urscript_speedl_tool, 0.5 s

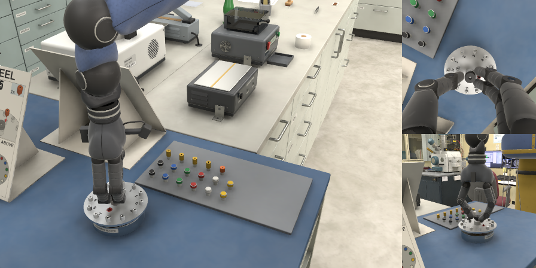R -182 577 673, 0 100 0, 2 0 -100, 20, tips 0 -22 176, 15 21 178, -15 21 178. Base. Camera 659, 0 55 84, 100 0 0

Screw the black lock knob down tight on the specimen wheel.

speedl(in_tool([-0.005, 0.001, -0.001, -0.01, 0.01, -1.94]), a=5)
rq_move(219)
set_thumb([0.000, 0.000, 0.000])
set_index([0.000, 0.000, 0.000])
set_middle([0.000, 0.002, 0.000])
set_base([0.000, 0.000, 0.000])
